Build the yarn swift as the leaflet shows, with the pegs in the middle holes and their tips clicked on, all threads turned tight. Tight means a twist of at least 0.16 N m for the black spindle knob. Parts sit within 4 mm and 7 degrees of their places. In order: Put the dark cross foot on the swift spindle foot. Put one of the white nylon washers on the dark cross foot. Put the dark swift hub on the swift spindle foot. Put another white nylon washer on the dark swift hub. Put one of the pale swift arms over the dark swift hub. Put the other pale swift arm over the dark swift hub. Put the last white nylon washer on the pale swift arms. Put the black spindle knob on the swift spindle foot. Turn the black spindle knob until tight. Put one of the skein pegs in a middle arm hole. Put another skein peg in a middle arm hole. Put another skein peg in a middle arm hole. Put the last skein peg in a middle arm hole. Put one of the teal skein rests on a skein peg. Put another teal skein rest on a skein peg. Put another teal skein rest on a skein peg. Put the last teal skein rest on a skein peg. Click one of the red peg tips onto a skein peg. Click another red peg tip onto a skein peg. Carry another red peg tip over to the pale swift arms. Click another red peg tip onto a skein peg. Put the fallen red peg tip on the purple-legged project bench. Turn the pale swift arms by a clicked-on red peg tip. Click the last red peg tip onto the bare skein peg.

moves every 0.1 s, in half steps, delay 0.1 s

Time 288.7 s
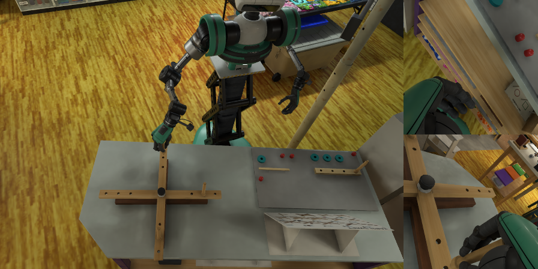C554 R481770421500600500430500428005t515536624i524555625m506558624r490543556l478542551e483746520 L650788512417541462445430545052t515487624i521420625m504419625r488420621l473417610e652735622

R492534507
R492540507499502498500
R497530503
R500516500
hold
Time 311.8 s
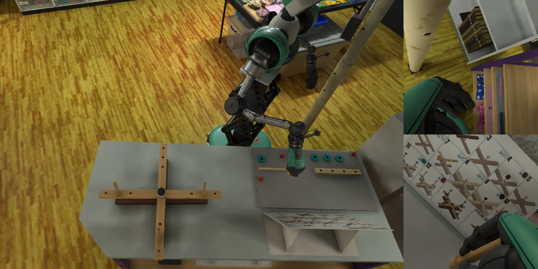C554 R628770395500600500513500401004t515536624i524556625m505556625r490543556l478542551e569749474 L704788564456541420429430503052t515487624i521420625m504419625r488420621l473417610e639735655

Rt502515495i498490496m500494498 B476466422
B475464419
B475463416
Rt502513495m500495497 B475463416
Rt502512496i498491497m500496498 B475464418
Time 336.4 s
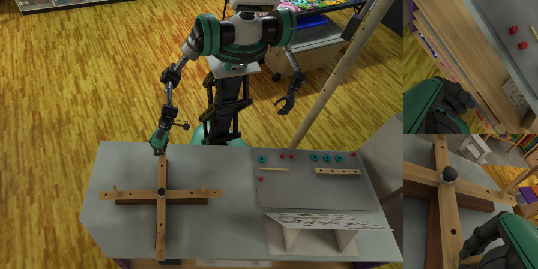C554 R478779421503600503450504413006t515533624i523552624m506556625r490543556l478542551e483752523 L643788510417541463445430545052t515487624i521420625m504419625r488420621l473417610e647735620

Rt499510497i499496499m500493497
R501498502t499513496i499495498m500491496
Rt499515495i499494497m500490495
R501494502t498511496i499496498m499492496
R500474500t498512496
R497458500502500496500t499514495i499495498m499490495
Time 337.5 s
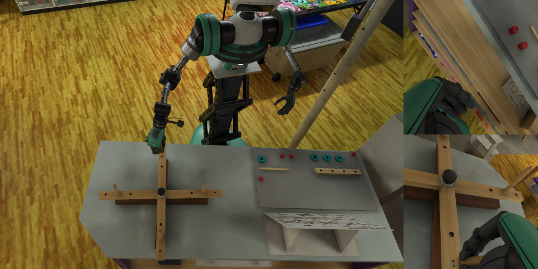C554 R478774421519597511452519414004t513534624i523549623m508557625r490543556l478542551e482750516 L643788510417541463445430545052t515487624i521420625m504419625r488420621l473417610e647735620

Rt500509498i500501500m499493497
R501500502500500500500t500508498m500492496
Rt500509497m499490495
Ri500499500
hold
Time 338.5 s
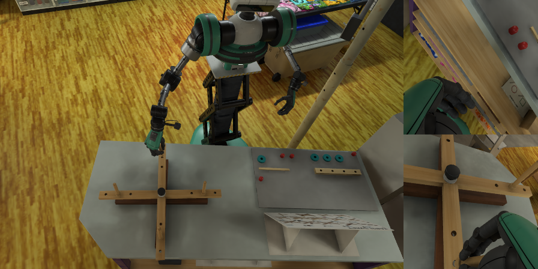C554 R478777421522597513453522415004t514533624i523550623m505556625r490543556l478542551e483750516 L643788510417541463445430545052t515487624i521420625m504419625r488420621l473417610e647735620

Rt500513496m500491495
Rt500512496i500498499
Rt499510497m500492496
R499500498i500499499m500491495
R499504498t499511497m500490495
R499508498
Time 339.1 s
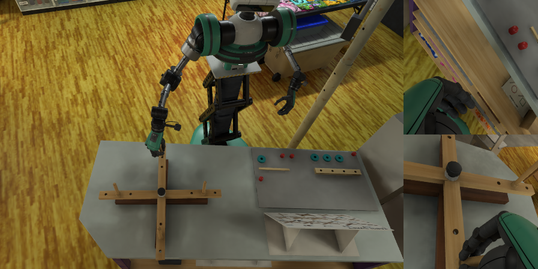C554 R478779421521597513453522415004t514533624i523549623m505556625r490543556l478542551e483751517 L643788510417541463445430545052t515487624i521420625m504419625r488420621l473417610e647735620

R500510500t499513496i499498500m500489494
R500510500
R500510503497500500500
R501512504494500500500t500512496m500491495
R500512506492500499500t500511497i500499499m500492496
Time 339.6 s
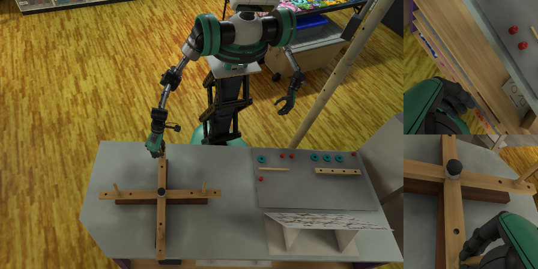C554 R478781421522597512453521414004t514533625i522549624m506556625r490543556l478542551e484752519 L643788510417541463445430545052t515487624i521420625m504419625r488420621l473417610e647735620

R498510504492500499500t500510497i500500499
R500510503492500499500m500493496
R501512504494500500500m500491495
R500512503494500500500t500512496i499498499m500489494
R500512503494500500500t500515495i499496499m499488494
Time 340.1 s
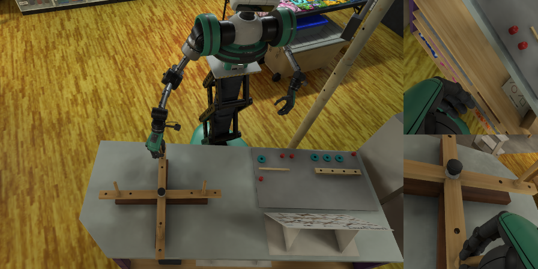C554 R478784422522597506453516413005t514533625i523550623m506557624r490543556l478542551e485753523 L643788510417541463445430545052t515487624i521420625m504419625r488420621l473417610e647735620

R500512500t501517495m499487494
R502512499t501517494m498487493
R502512499t501516495
R502514499t500515495i500498499m499490494
R499516498t500514496m500489495
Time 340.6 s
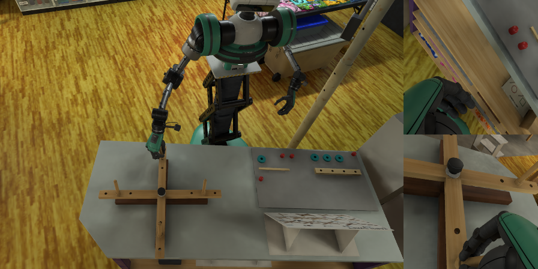C554 R478787421522597503453514413004t514533624i522548623m505555624r490543556l478542551e486754524 L644788510417541463445430545052t515487624i521420625m504419625r488420621l473417610e647735620

R499518498i500499500m501489495
R500522500t500515495
R502524499t499515495m500491495
R502526499t498515496i500501500m499493496
R502530499t499515496i500503501
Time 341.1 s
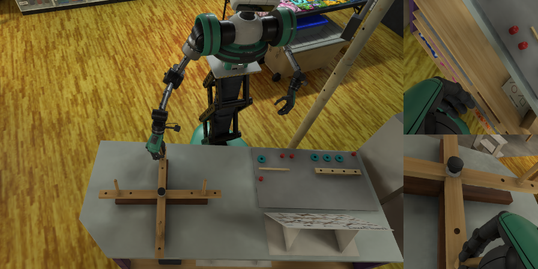C554 R477788421522597503453513413005t515531625i523547623m506554623r490543556l478542551e486754524 L644788510417541463445430545052t515487624i521420625m504419625r488420621l473417610e647735620

R500532500t502517495i500502501m500497500
R500536500t502519495i500502501m500497500
R500540500t502519494
R503544500
R503548500t501517495m500499500
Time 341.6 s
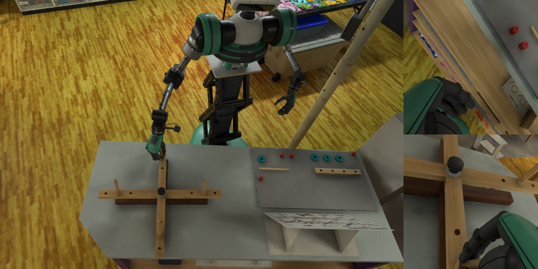C554 R477789421522597502453512412004t515530625i522546622m506552622r490543556l478542551e487754524 L644788511417541463445430546052t515487624i521420625m504419625r488420621l473417610e647735620

R496504495502500499500i501504502
R496502495m500500501
hold
Rt499514496
hold
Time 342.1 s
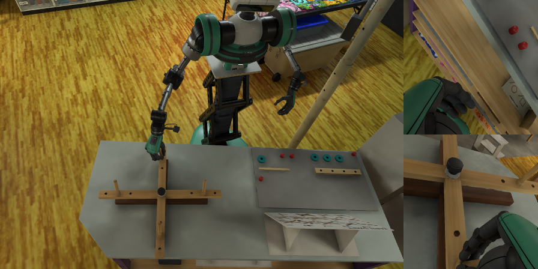C554 R477788420523597503454513412005t518531625i523549623m506552622r490543556l478542551e486754523 L643788510417541463445430545052t515487624i521420625m504419625r488420621l473417610e647735620

hold
hold
R499514498
R502516499t498513496
R502520499
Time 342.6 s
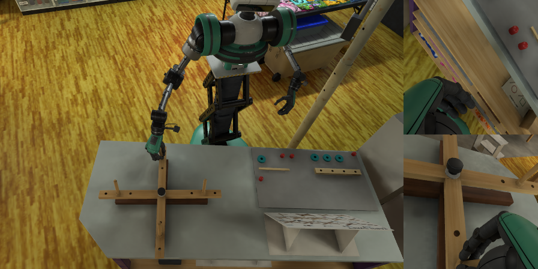C554 R477788420523597502453513412005t518531625i523549624m506552622r490543556l478542551e486754523 L644788510417541463445430545052t515487624i521420625m504419625r488420621l473417610e647735620

R503524500
R503526500t498514496
R503528500t499516495i500499499
R504532499t499517495m500499501
R504534499
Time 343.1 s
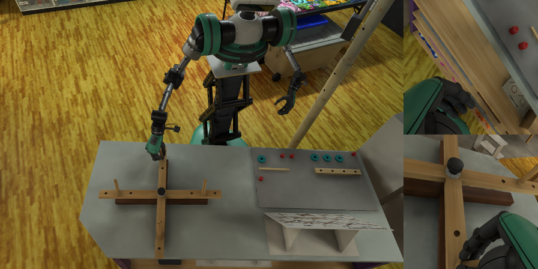C554 R477789420523597502453512412004t518531625i523549623m506552622r490543556l478542551e487754523 L644788511417541463445430546052t515487624i521420625m504419625r488420621l473417610e647735620

R504538499t499520494i499499500m500498500
R504540502t498520493m500498500
R505542503t497518494
R507546502t496516495m500499501
R496504493500500500500m500500501
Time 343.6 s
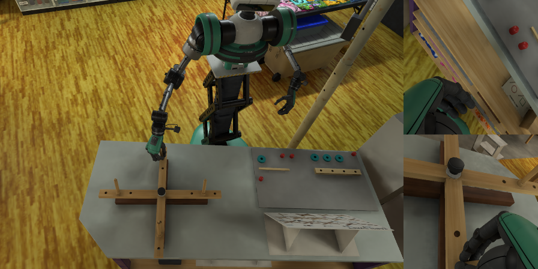C554 R478789420523597501453512412001t521534625i522548623m506551621r490543556l478542551e487754523 L644788511417541463445430546052t515487624i521420625m504419625r488420621l473417610e647735620

Rt495515495i501500500
hold
Rm500499501
Rm500500501
R500514503t495510496
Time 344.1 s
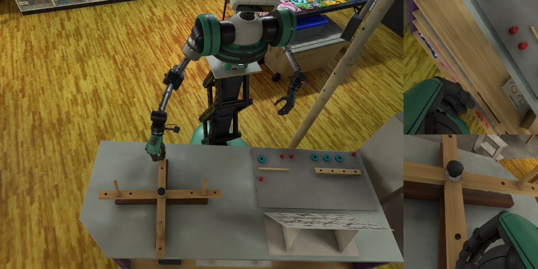C554 R477788419523597501454511412000t521537624i523549623m506550622r490543556l478542551e487754523 L644788510417541463445430545052t515487624i521420625m504419625r488420621l473417610e647735620

R500514503503500500500t495507498i499500500m500501501
R499512508508500501500t495505498m500502501
R502510514515502502500t494504499
R502504514517502504500t494503499i501500500m500501501
R501490504513500502500t497504499i500499500m500501502
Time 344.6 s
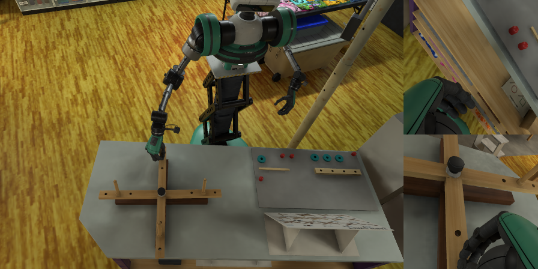C554 R477789420522597506453516413000t518539623i522551624m506551622r490543556l478542551e486753522 L643788510417541463445430545052t515487624i521420625m504419625r488420621l473417610e647735620

R500486500511500501500t498505498m500501501
R500486497511500501500t498503499i500499500m500501501r500500501
R500490497t498499500i500499500m500501501r500499502l500500501
Rr500499503l501499502
R498498501r500499503l501499503
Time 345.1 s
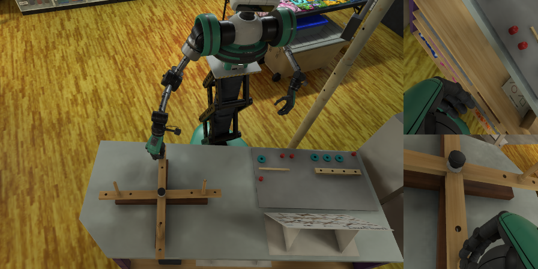C554 R478786421521597514453523415000t516540623i523552625m506553624r490542557l478542552e485752518 L643788510417541463445430545052t515487624i521420625m504419625r488420621l473417610e647735620

Ri500503500m500502501
Rt499499501r500499502l500499502
R500500500i501500500m500501500r500499502l500499502
Ri500501500m500501500
R500498497t500501500
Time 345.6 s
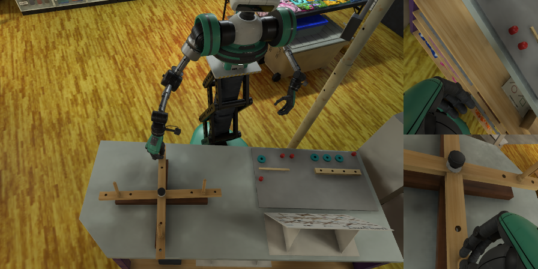C554 R477786421521597514453523415000t516539624i524553625m506554624r490541561l478540555e485752518 L643788510417541463445430545052t515487624i521420625m504419625r488420621l473417610e647735620

R502494496
R502490493t499500500
R502486487i500501500r500500501
R501488489t499498500l501500501
R500492494
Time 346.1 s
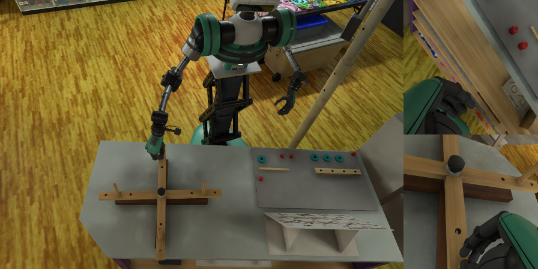C554 R478783419521597514452523415001t515539624i523555625m506555624r490541562l479540556e485751516 L643788510417541463445430545052t515487624i521420625m504419625r488420621l473417610e647735620

Rt500498501i501501501m501502501r500499504l500500504
Rr500499503l500499502
Rr500500502l500500502
Rr500500501l500500501
Ri500501500
R503486495t500495500i500506500m500506500
R508468488t500489500i500512500m500512500
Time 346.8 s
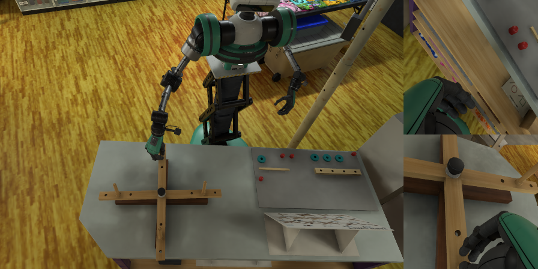C554 R478783419521597514453523415005t515537625i524556626m507556625r490540566l478539560e484751515 L643788510417541463445430545052t515487624i521420625m504419625r488420621l473417610e647735620

R504446483t500486500i500514500m500514500
R492430485
R484418488
R482416492497502500500
R485430513486508502500
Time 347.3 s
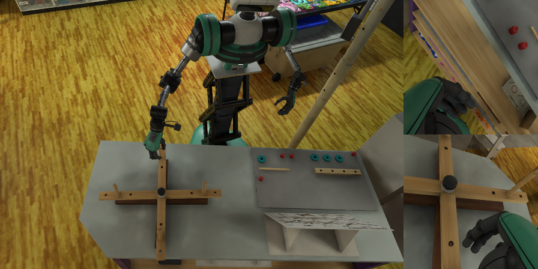C554 R477767415521597514452522415034t515523625i524571626m507571625r490540566l478539560e482746508 L643788510417541463445430545052t515487624i521420625m504419625r488420621l473417610e647735620

R489450545471514507500
R491468569461520507500
R492476576458522507500
R495486563466520506500
R497492545476514506500
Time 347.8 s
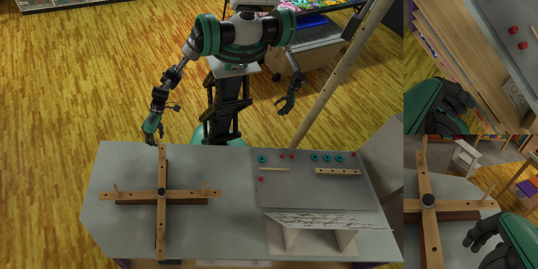C554 R473756427516597483440496420034t515522625i524571626m507571625r490540566l478539560e487755529 L643788510417541463445430545052t515487624i521420625m504419625r488420621l473417610e647735620

R497496524487508503500
hold
hold
hold
R496516493503498497500t500501500i500499500m500499500
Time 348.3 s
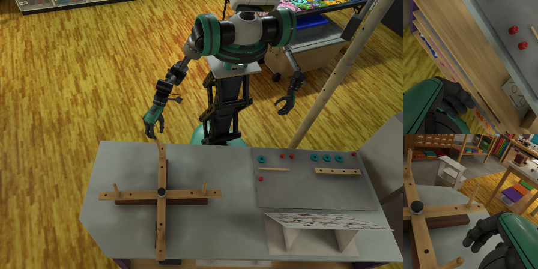C554 R473755431513596475436489424034t515522625i524571626m507571625r490540566l478539560e490757534 L643788510417541463445430545052t515487624i521420625m504419625r488420621l473417610e647735620

R494534487506498492500
R497554484
R503564482503500495500
R511572482502500499500
R512568484
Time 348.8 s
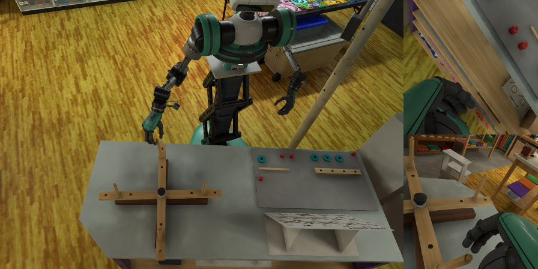C554 R473767427518596478436494423032t515523625i524570626m507570625r490540566l478539560e492758534 L643788510417541463445430545052t515487624i521420625m504419625r488420621l473417610e647735620

R512562487
R511552488
R508540491
R505526493
R500512497
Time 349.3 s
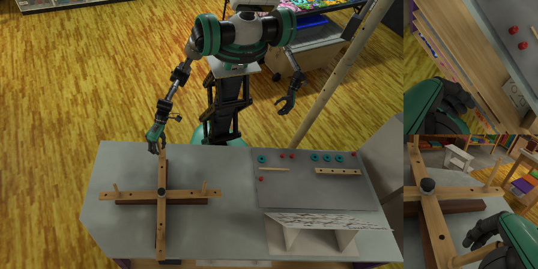C554 R475780425517596478436494423032t515523625i524570626m507570625r490540566l478539560e495759535 L643788510417541463445430545052t515487624i521420625m504419625r488420621l473417610e647735620

hold
hold
hold
Rt500506500i500494500m500495500
hold
Rt500506500i500494500m500495500
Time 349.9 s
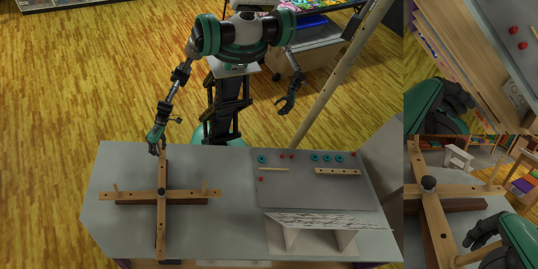C554 R475781424517596478436494423031t515524625i524569626m507570625r490540566l478539560e496759535 L643788510417541463445430545052t515487624i521420625m504419625r488420621l473417610e647735620

Rt500506500i500493500m500494500
Rt500505500i500494500m500495500
Rt500505500i500493500m500494500
Rt500505500m500494500
Rt500506498i499496499m499497499
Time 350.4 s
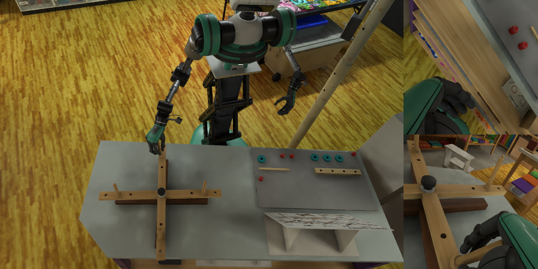C554 R475781424517596478436494423011t515534625i524558626m507560626r490540566l478539560e496759535 L643788510417541463445430545052t515487624i521420625m504419625r488420621l473417610e647735620

Rt501512496i498494498m499495498r500501498l501500498
Rt501512495i498494497m499496497r500500497
Rt501510497l501501497
Rt502511496i499493497m500495497r500500497l501500497
R500500500t502512496m500495498r500500497
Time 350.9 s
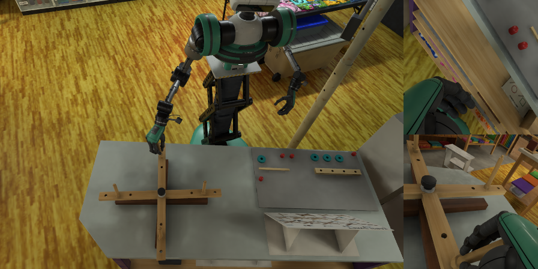C554 R475781424517596478436494423006t515536624i523557625m506558624r490540563l479540557e496759535 L643788510417541463445430545052t515487624i521420625m504419625r488420621l473417610e647735620

Rl500500498
Rr500500497l500500498
Rl500500498
hold
Rr499501498l500501498
hold
hold
Rr500501499l500501499
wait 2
R502500499501500502500r500501499l500501499
R505498496507500505500
